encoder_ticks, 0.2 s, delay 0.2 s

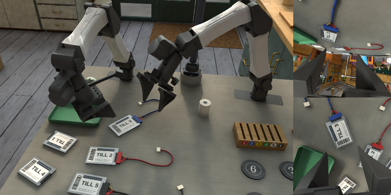R joints -4 32 74 83 73 41, 407 -246 100, -13 31 -94, 73 67 12, 75. L joints 61 21 95 23 109 24, 329 -107 91, 58 -38 -72, 51 86 -4, 75. Camera 1034 53 687, -76 -20 -62, -25 97 0
2003,2410,2891,2995,2875,2515,75,2742,2282,3131,2314,3286,2322,75

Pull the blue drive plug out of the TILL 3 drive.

2069,2534,2789,3034,2936,2454,75,2782,2409,3036,2322,3291,2335,75
